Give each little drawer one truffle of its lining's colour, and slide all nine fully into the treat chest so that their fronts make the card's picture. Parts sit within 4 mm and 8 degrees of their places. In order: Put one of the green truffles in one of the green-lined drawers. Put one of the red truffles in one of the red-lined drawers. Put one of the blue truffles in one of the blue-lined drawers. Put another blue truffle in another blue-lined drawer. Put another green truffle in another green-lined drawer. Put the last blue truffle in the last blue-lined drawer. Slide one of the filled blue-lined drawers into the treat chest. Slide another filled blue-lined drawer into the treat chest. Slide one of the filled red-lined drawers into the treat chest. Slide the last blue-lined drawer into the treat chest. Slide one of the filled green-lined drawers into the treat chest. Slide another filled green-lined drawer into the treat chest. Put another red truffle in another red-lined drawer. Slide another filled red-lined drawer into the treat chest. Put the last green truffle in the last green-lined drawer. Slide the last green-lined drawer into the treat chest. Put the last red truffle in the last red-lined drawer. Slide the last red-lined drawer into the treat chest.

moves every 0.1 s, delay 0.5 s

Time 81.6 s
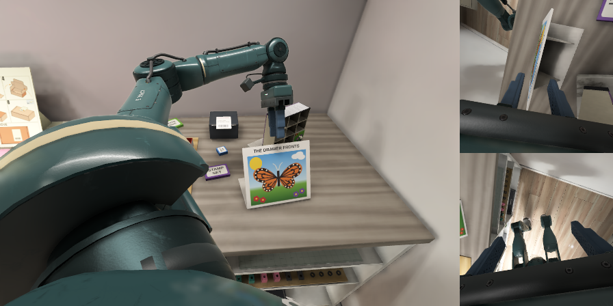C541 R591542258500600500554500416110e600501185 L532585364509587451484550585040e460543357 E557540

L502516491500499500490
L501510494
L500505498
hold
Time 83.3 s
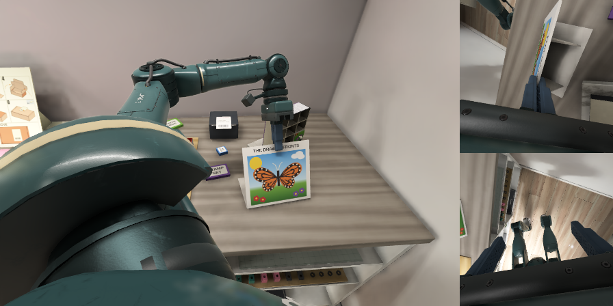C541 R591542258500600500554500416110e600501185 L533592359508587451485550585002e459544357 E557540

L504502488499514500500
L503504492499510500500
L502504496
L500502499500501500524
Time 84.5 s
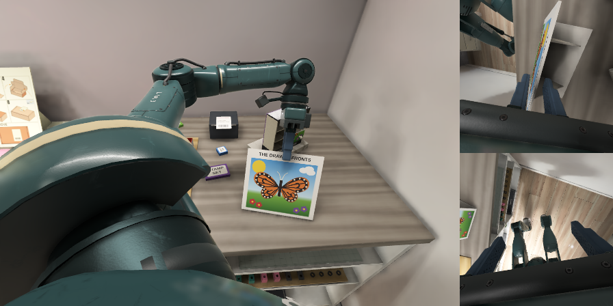C541 R591542258500600500554500416110e600501185 L536592350490586451516550585026e469545358 E557540

L500481511501501500500
L491473517502504500500
L478474519503508500500
L463485515505512500500
L452498509507516501500
L446506506508517501500
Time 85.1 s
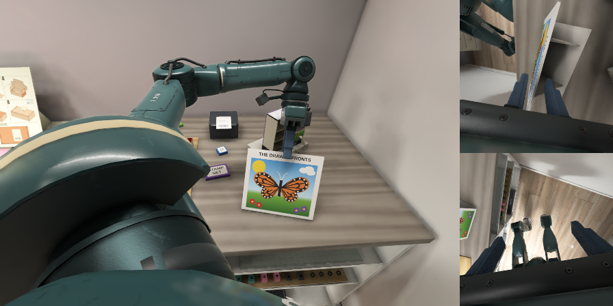C541 R591542258500600500554500416110e600501185 L536589352490587451516550585034e470544358 E557540

L445507505508517500500
L444507505507517500500
L445507505507517499500
L446508505507517499500
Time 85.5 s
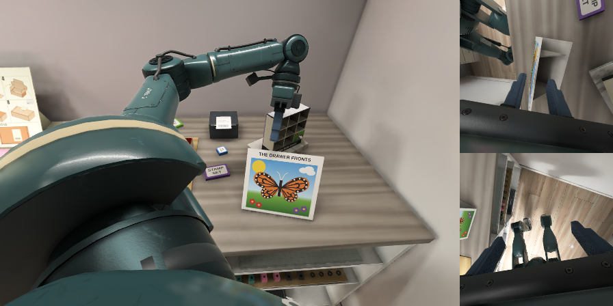C541 R591542258500600500554500416110e600501185 L523582358483590459530544585034e461541357 E557540

L446509505508517499500
L446510505507516498500
Re500500499 L446512505507516498500e452503465
L447514505507516497500
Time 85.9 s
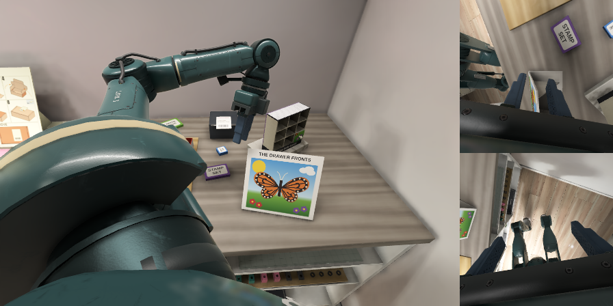C541 R591542258500600500554500416110e600502185 L500585360475594475551535579034e442542352 E557540

L449516504506516497500e458498455
L448517504506516497500e461493452
L449518505506515497500
L449519505506515496500
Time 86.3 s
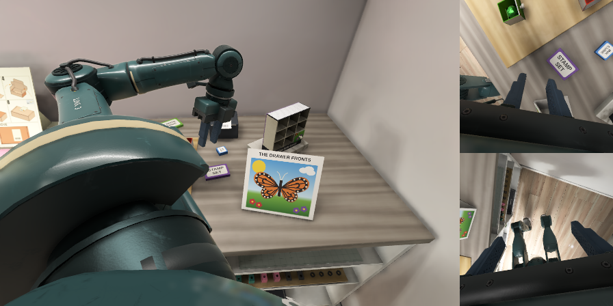C541 R591542258500600500554500416110e600502185 L477589362474596491569525568034e422542340 E557540

L450519505506515496500
L450519505506515496500
L450519505505515495500e485506451
L451519504504514495500e489510456
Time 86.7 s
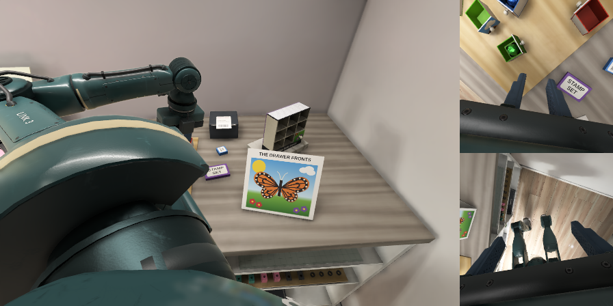C541 R591542258500600500554500416110e600501185 L456596364479598505584516552034e405541320 E557540

L456520504504513495500
L469519503503510497500
L482517502502506499500
L493511500
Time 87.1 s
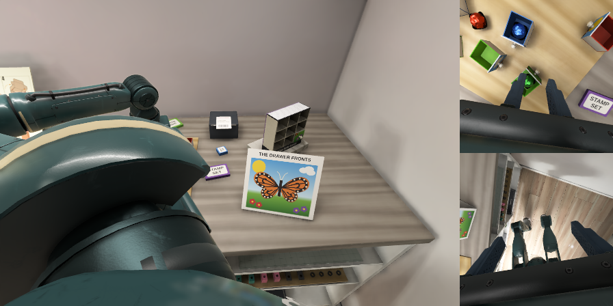C541 R591542258500600500554500416110e600501185 L435605366488598517594506534034e396541298 E557540

L497504500
L500500500500500500500
hold
L501502500500500500484
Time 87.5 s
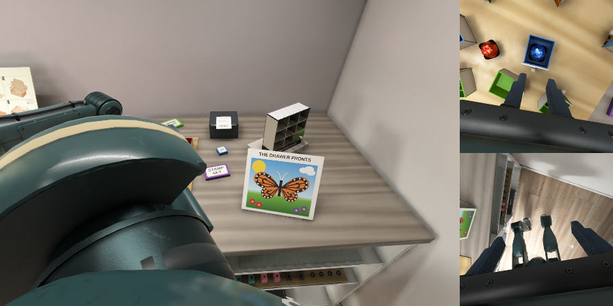C541 R591542258500600500554500416110e600501185 L421612367495597522598500520034e394544288 E557540

L501510502e500497504
L501518503e501492510
L500522504e502488515
L499521504e502488514
L499514502e502495510
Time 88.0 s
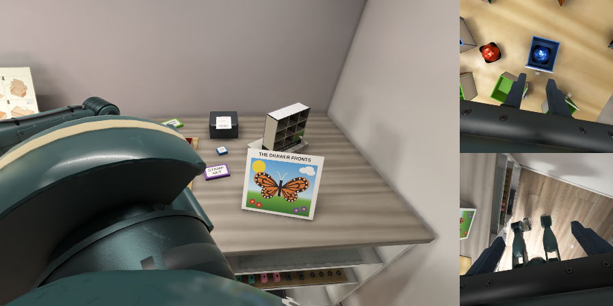C541 R591542258500600500554500416110e600501185 L421614367495597522598500520034e394544288 E557540

L500506501e500498502
hold
L500500500
hold
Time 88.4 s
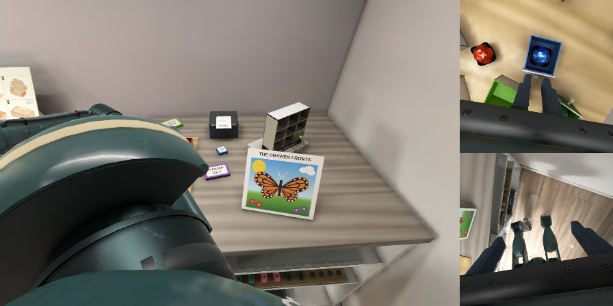C541 R591542258500600500554500416110e600501185 L421621369495597522598500520018e395540293 E557540

L500500500500500500482
hold
hold
hold
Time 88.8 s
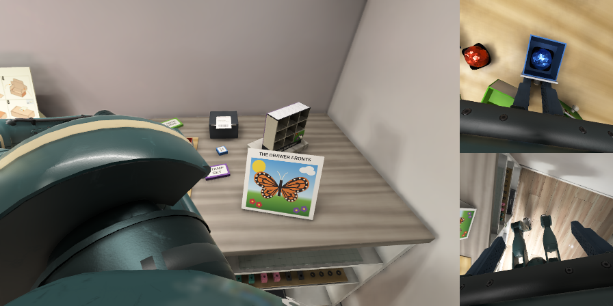C541 R591542258500600500554500416110e600501185 L421623369495597522598500520018e395540294 E557540

hold
hold
L501490500500499500500
L504479502500498500500
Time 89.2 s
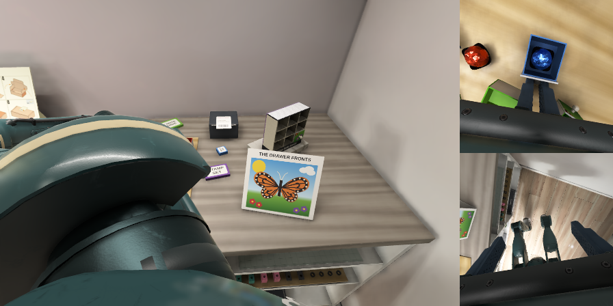C541 R591542258500600500554500416110e600501185 L421623369495597522598500520010e395540294 E557540

L512469505500497500500
L522464509
L531463513e504494517
L537465514e505497522
L543469513500499499500e508498528
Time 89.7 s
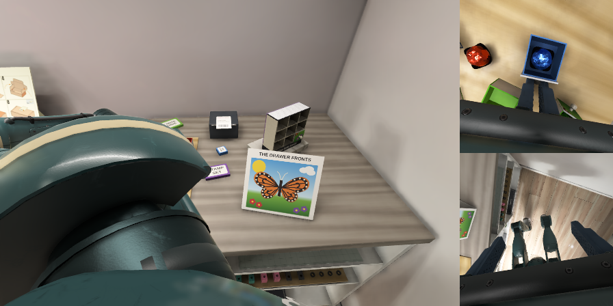C541 R591542258500600500554500416110e600501185 L421619369495597522598500521010e395538293 E557540

L546473510e511498532
L550478506500498500500e511500532
L552482502500497500500e515502536
L553487498500496500500
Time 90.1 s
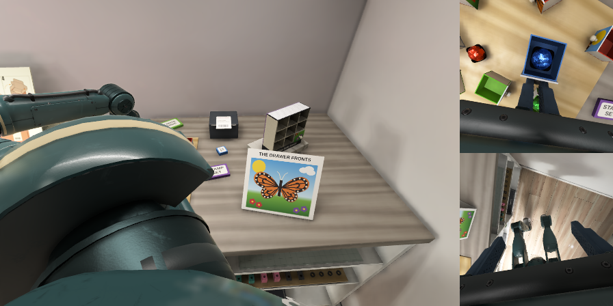C541 R591542258500600500554500416110e600501185 L433605374495597522597500523010e397536300 E557540

L553490496500495500500
L554494493500494500500
L554496491500494500500
L554498490501494499500
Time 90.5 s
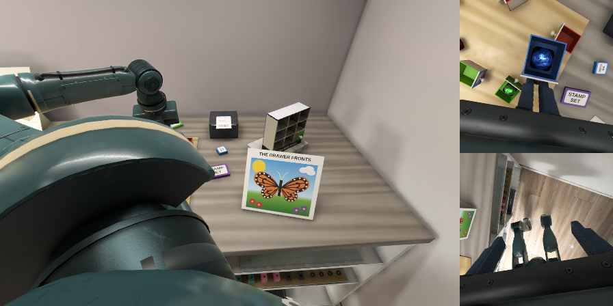C541 R591542258500600500554500416110e600501185 L453595377494597522597500526010e402535313 E557540

L554498490501494499500
L554498490500494500500
L554498490500494500500
L554499490500494499500
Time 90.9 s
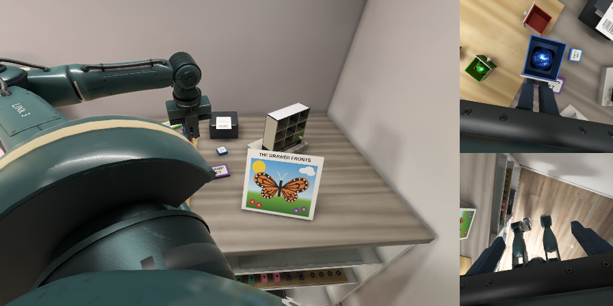C541 R591542258500600500554500416110e600502185 L475592374492597521594500533010e412537330 E557540

L553500490500494499500
L554501490500495500500
L554501492500495500500
L554503494501496500500e556507514
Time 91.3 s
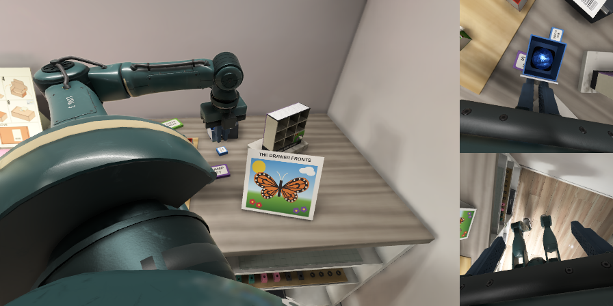C541 R591542258500600500554500416110e600502185 L501591369490597521591500543010e429541345 E557540

L554506496501497500500e556506509
L554511500e552505505
L551516505500500499500e548507501
L545520512500501499500
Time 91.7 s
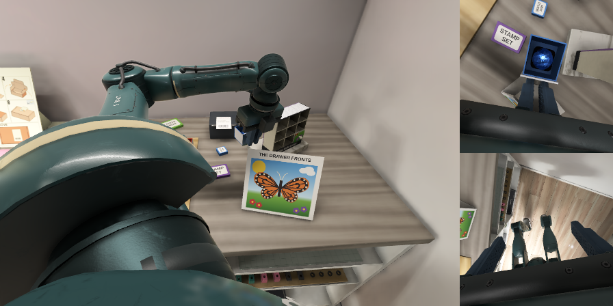C541 R591542258500600500554500416110e600501185 L520591366489597520587500549010e452546355 E557540

L536521516
L520516519500499499500
L505509519500497499500
L498503513500497499500
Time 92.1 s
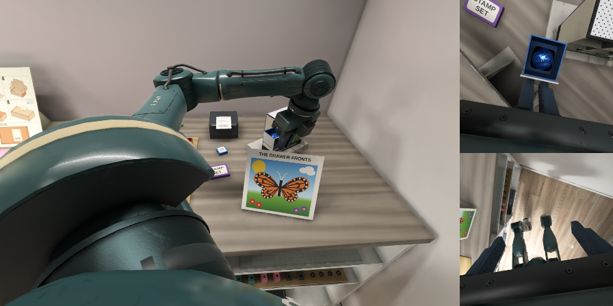C541 R591542258500600500554500416110e600501185 L543595366488597521586500551010e474548358 E557540

L498501505
hold
hold
hold
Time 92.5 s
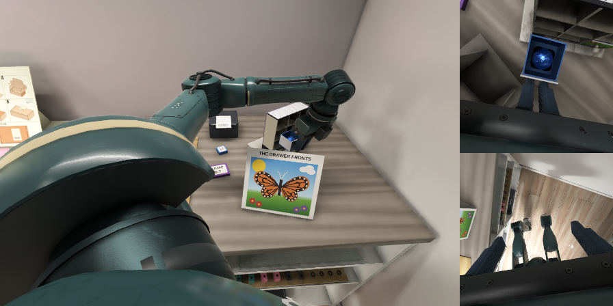C541 R591541258500600500554500416110e600501185 L552601372488597520585499553010e484550356 E557540

L499500502501499501500
L498500504501498501500
L497500505
L497500505
L497500505
L497500505
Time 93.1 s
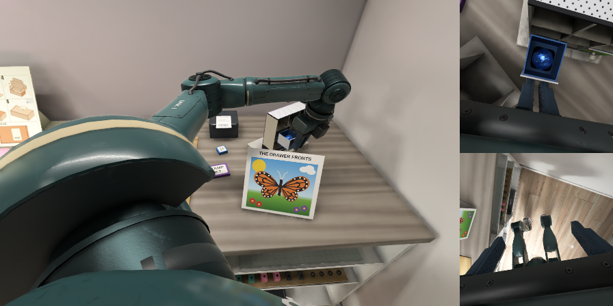C541 R591541258500600500554500416110e600501185 L552601374488597520584499554010e484550356 E557540

L496500505
L496500505
L497500505
L497500504
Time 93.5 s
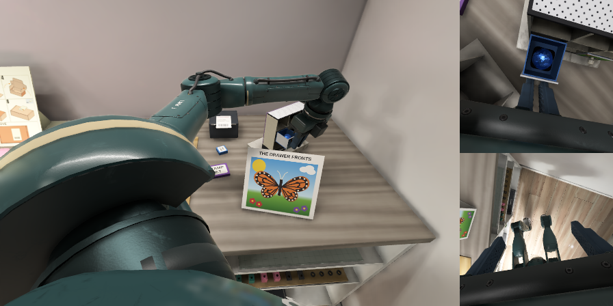C541 R591541258500600500554500416110e600501185 L551601376487597520583499555010e483550356 E557540

L497500504
L497500505
L497500505
L497500505
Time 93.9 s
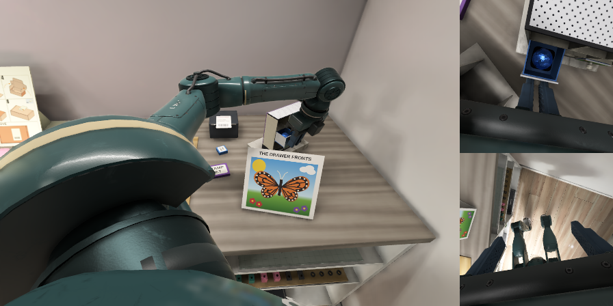C541 R591541258500600500554500416110e600501185 L549601378487597520583499555010e482550357 E557540

L497500504
L496500505
L496500505
L497500505
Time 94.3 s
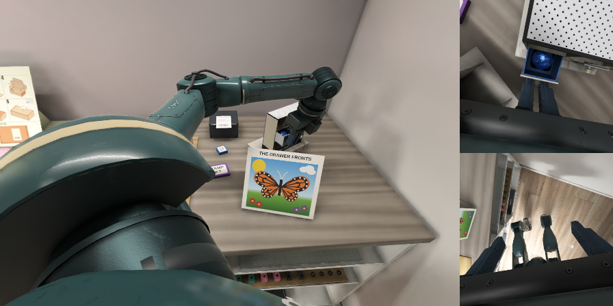C541 R591541258500600500554500416110e600501185 L548601380487597521583499555010e481550357 E557540

L497500504
L497500504
L497500505
L497500505
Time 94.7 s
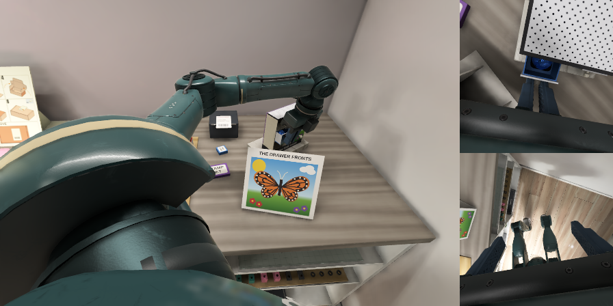C541 R591541258500600500554500416110e600501185 L547601382487597521583499555010e480550357 E557540

L497500505
L497500504
L497500504
L498500503
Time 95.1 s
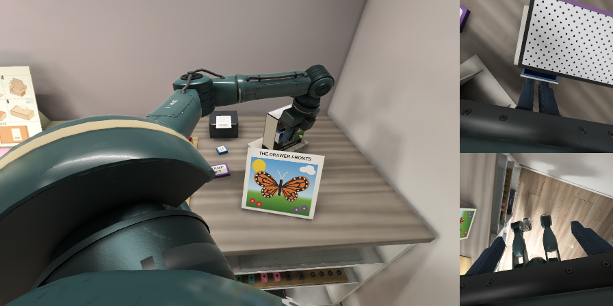C541 R591541258500600500554500416110e600501185 L545601384487597521583499555010e479550357 E557540

L499500502
L499500501500500500510
hold
hold
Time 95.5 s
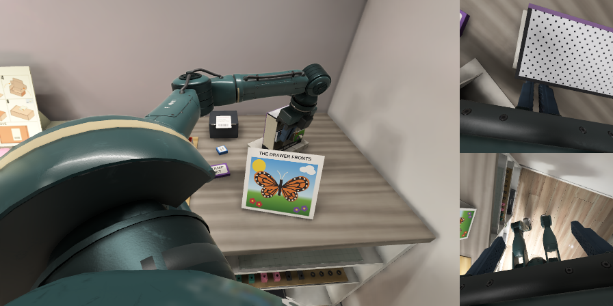C541 R591541258500600500554500416110e600501185 L544601385487597521583499555010e478550357 E557540

hold
hold
hold
L506498491500500500514
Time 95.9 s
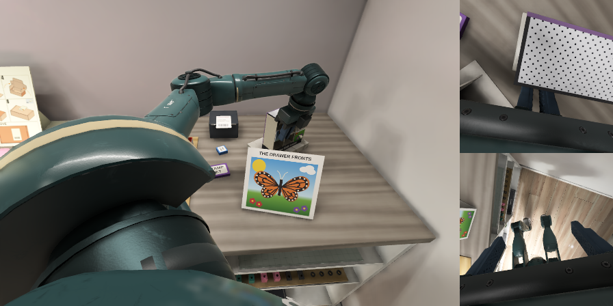C541 R591541258500600500554500416110e600501185 L544601386487597521583499555019e478550357 E557540

L509496481
L498493475500499500500e495494501
L480490476500497500500e479492502
L462488484500496500500
L451489492500495500500
L446492498500493501500
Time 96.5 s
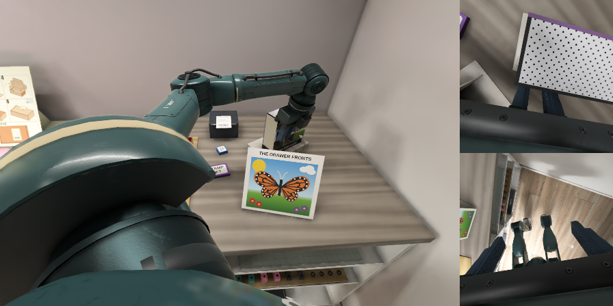C541 R591541258500600500554500416110e600501185 L545601384487597520583499555029e479550357 E557540

L445495500500491501500
L445498502501489501500
L445501503501487501500
L445503504501485502500
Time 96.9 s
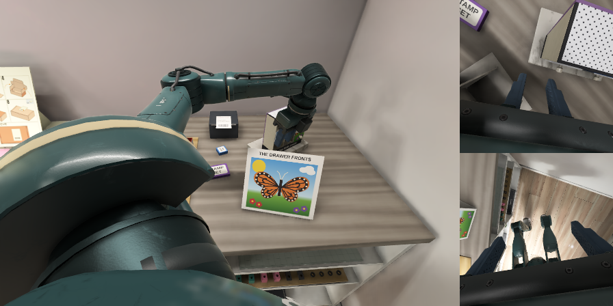C541 R591542258500600500554500416110e600501185 L535597376487597520581499558034e465548357 E557540

L446505506500483502500
L446506507501483502500
L446508507501483502500
L447508507501483502500
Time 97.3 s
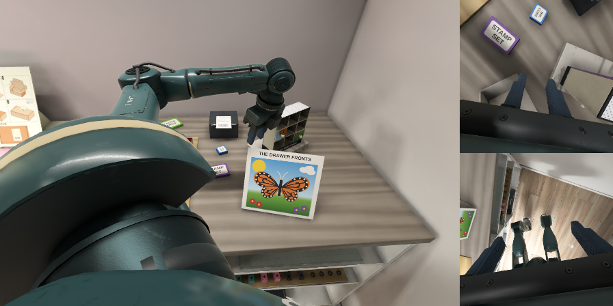C541 R591542258500600500554500416110e600501185 L510595376483597519571499571034e445545353 E557540

L447508508500484502500
L447508509500485502500
L447508509500486502500
L447508509501487501500
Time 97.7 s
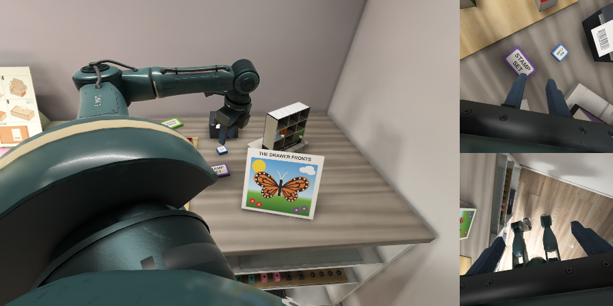C541 R591542258500600500554500416110e600501185 L490598378477596516554499584034e429541345 E557540

L447508509501488501500e481494480
L447508510500489501500
L448508511500489501500
L447508510500489502500
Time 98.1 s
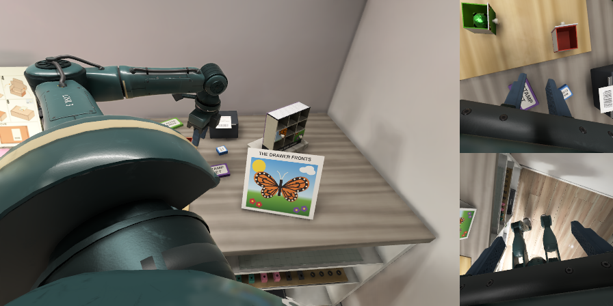C541 R591542258500600500554500416110e600501185 L468601382471595510534500594034e419537337 E557540

L447508510500490502500
L447508510500490501500
L447508510500490501500
L447508510501490501500e497503497
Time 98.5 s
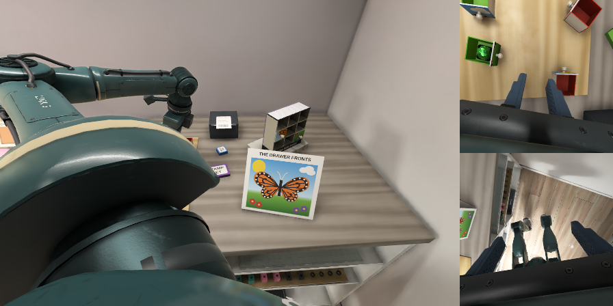C541 R591542258500600500554500416110e600501185 L446605386469595506517500599034e412534329 E557540

L448508511501490501500e499506500
L450508510500490501500
L454508509500491501500
L462506507500493501500
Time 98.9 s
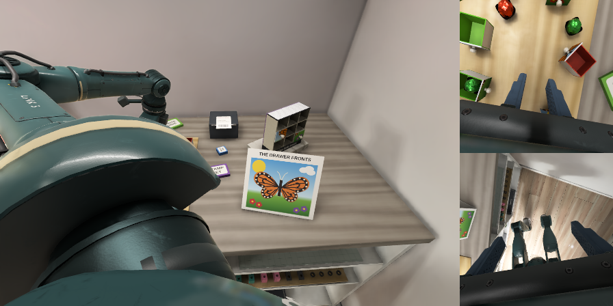C541 R591542258500600500554500416110e600501185 L423608390467594500502500600034e409533326 E557540

L473504506500495501500
L487502503
L496500501
hold
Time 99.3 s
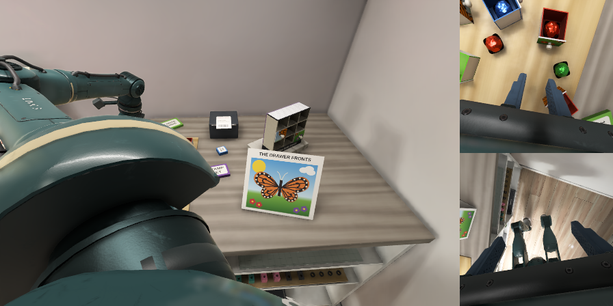C541 R591542258500600500554500416110e600501185 L402612394466594495487500599034e410535327 E557540

hold
L499507500500500500484
L497513499
L496517499500501500500
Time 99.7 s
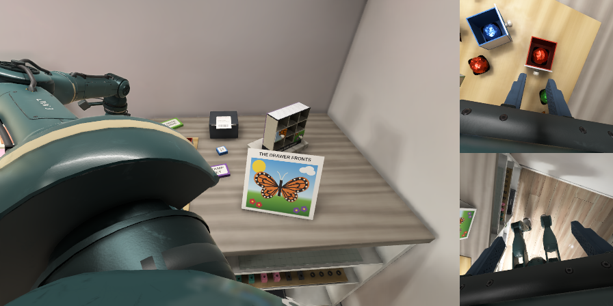C541 R591542258500600500554500416110e600501185 L392613396465593493481500598034e412536329 E557540

L496517499
L497516499
L498514500
L499509500
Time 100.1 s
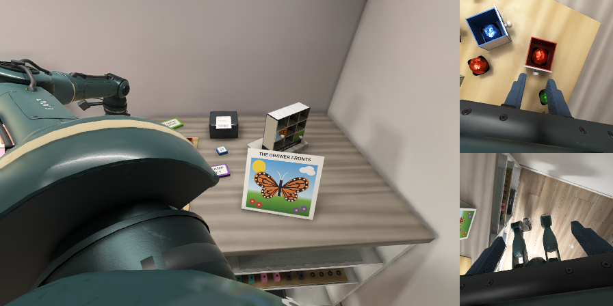C541 R591542258500600500554500416110e600501185 L392615396465593493481500598025e412537330 E557540

L499504500
L500501500
hold
L500500500500500500482
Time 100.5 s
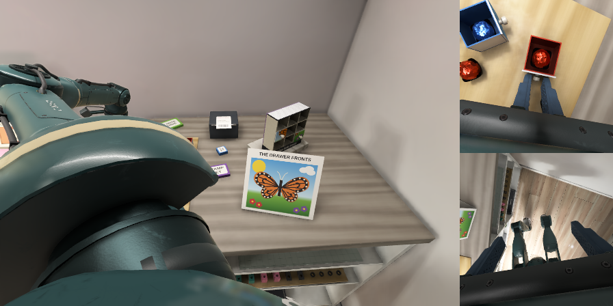C541 R591542258500600500554500416110e600501185 L390622395465593493482500598018e413539331 E557540

hold
hold
hold
hold
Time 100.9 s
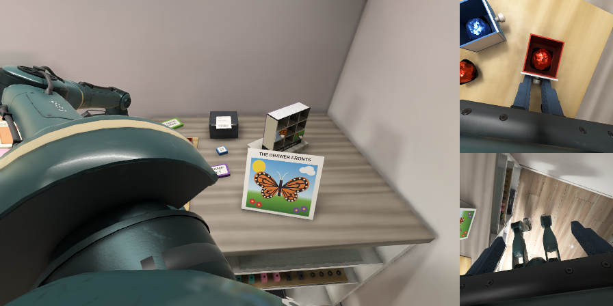C541 R591542258500600500554500416110e600501185 L390623396465593493482500598018e414539332 E557540

hold
L500490500499501500500
L503480499498503500500
L516475496498505500500
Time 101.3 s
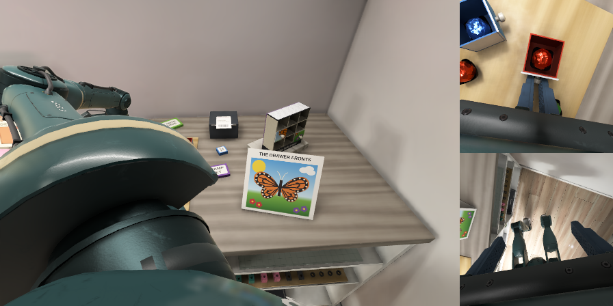C541 R591542258500600500554500416110e600501185 L390623396465593493482500598010e414539332 E557540

L530476492499506500500
L542479490500506500500
L548482489501506500500e493493490
L552485488501507500500e495495492
L552486488502507500500e498497497
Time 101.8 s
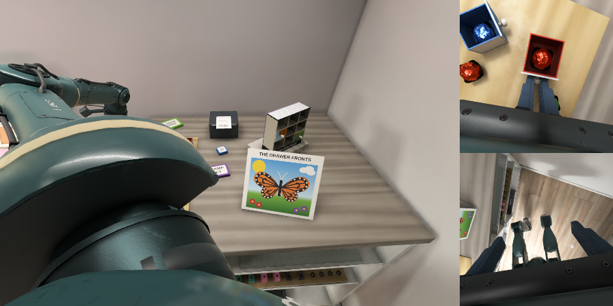C541 R591542258500600500554500416110e600501185 L393617395465593493486502599010e412537329 E557540

L551486488502507500500e500499500
L551485488502506500500
L552485488501506500500
L552486488501507500500
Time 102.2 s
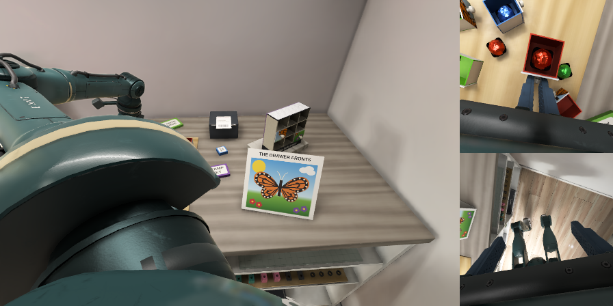C541 R591542258500600500554500416110e600501185 L412609391464593498495501600010e409533325 E557540

L551486488501507500500
L551486488501506500500
L551486489500506500500
L552486489499507500500
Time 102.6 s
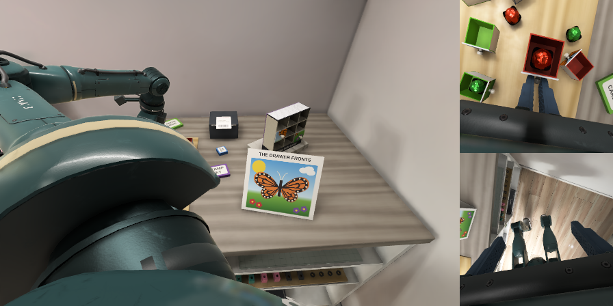C541 R591542258500600500554500416110e600501185 L433603385464593504505498600010e409533325 E557540

L552487488499508500500
L552489488499508500500
L553490488499508500500
L553491489498509500500
